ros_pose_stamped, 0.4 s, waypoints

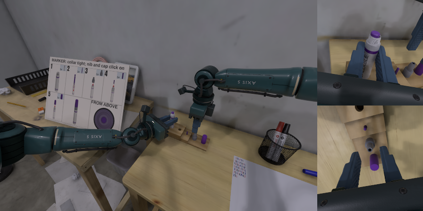R 514 -159 74, 0 0 -100, 86 -52 0, 32. L 568 -70 74, 61 -78 -10, -79 -62 0, 18. Base. Camera 118 -1 441, 83 -1 -55, -2 -100 0
right_pose: {position: {x: 0.5144, y: -0.1587, z: 0.0739}, orientation: {x: -0.871, y: -0.492, z: 0.001, w: 0.002}}
right_gripper: {position: 0.0316}
left_pose: {position: {x: 0.5675, y: -0.0695, z: 0.0740}, orientation: {x: 0.667, y: -0.325, z: 0.602, w: 0.293}}
left_gripper: {position: 0.0183}
base: {forward: 0.0000, left: 0.0000, turn_left: 0.000}

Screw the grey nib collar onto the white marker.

right_pose: {position: {x: 0.5135, y: -0.1586, z: 0.0251}, orientation: {x: -0.871, y: -0.492, z: 0.001, w: 0.002}}
left_pose: {position: {x: 0.5676, y: -0.0696, z: 0.0740}, orientation: {x: 0.667, y: -0.325, z: 0.603, w: 0.293}}
left_gripper: {position: 0.0000}
base: {forward: 0.0001, left: 0.0000, turn_left: 0.000}
